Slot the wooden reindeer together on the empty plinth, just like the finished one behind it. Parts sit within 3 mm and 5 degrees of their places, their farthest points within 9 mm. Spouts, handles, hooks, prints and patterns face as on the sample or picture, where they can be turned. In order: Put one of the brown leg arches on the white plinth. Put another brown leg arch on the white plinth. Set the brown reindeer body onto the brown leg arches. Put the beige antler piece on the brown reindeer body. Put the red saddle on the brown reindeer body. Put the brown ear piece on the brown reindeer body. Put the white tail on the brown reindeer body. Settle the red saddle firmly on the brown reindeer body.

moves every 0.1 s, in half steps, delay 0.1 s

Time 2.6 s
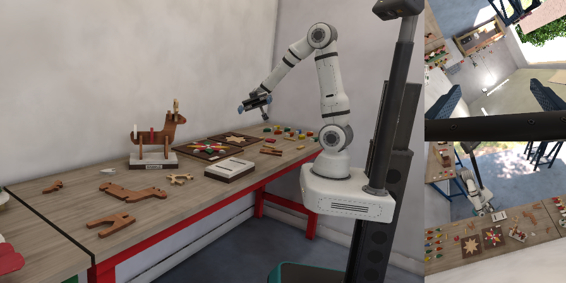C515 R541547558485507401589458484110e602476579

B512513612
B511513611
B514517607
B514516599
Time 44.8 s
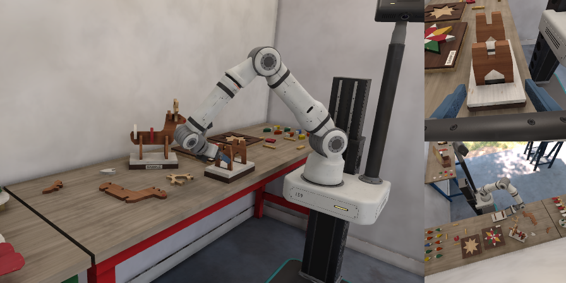C515 R509602558553557563578497438090e543501533

R483512482467508519500
R479512479465510518500
R476510478465510518497
R474510477466508521500
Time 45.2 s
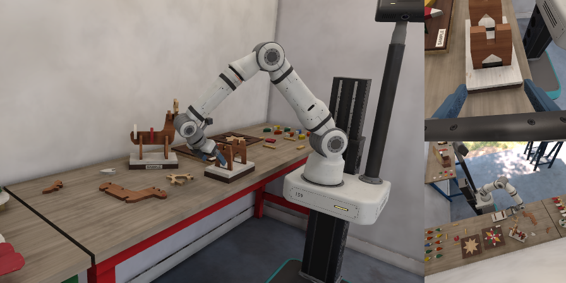C515 R505604554548576544575491434088e547497538

R474508475466508521500
R473508473466508521500
R471508472466508521497
R472506470466506523500
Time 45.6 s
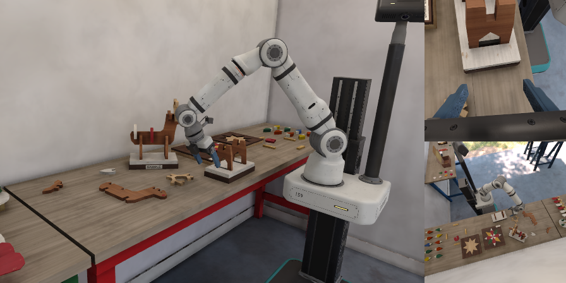C515 R499606549538590522573486433085e550494541

R470506469466506523500
R468506469468508521500
R463506470468508521496
R462504467467508523500
